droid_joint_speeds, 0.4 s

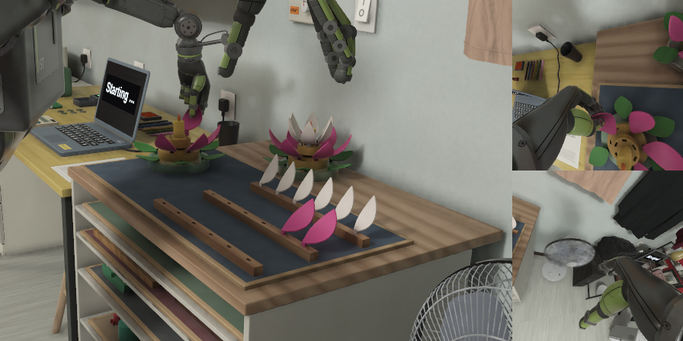R joints 79 79 -43 114 -98 93 -149, 421 -378 387, 0 -1 -100, 100 0 0, 96, tips 15 -12 123, 21 106 124, 4 106 125, -13 107 122, -28 104 102. L joints 31 98 -52 89 87 -64 65, 322 594 119, -17 -41 -90, -33 -83 44, 0, tips 15 -41 124, 24 -53 125, 6 -53 125, -10 -42 56, -22 -41 51. Torso joints 455. Base. Camera 334 -1086 493, 9 95 -29, 100 -8 4

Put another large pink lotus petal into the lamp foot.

[0.00, 0.00, 0.00, 0.00, 0.00, 0.00, 0.00, 0.00, 0.000, 0.000, 0.000, 0.000, 0.000, 0.000, 0.000, 0.000, 0.000, 0.000, 0.000, 0.000, 0.000, 0.000, 0.000, -0.01, 0.00, -0.02, 0.01, 0.00, 0.02, 0.01, 1.00, 0.000, 0.000, 0.000, 0.000, 0.000, 0.000, 0.000, 0.000, 0.000, 0.000, 0.000, 0.000, 0.000, 0.000, 0.000, 0.000, 0.000, 0.000, 0.000]
